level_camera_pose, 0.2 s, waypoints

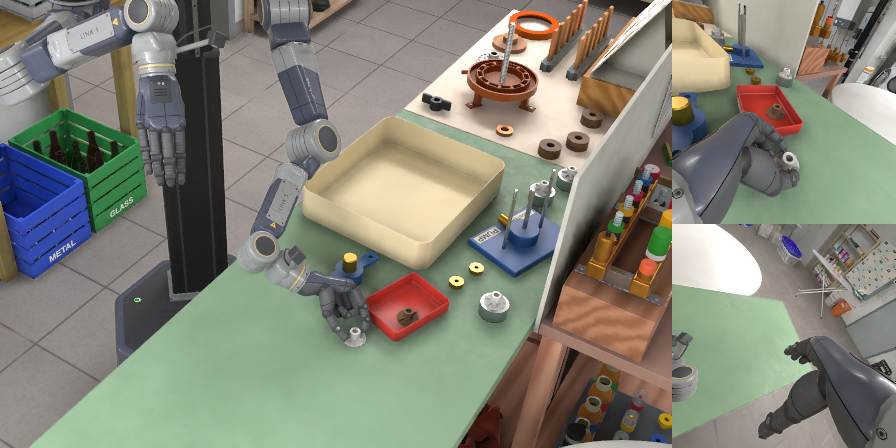R -231 874 1221, 0 100 0, 21 0 -98, 96, tips 15 -12 123, 21 106 124, 4 106 125, -13 107 122, -28 104 102. L 91 1246 1196, 43 64 -64, -83 0 -56, 19, tips 16 -23 125, 15 -70 126, 6 -43 74, -10 -40 66, -21 -40 60. Base. Camera 1268, 3 64 77, 100 -5 0
R442719555500600500521500402096t500500500i500500500m500500500r500500500l500500500 L523812549543564436417500444019t500500500i500500500m500500500r500500500l500500500 B500500500

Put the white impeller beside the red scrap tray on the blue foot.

L523812549542564436416500445011t499494500i500507500m500499500l499500499 B500500499
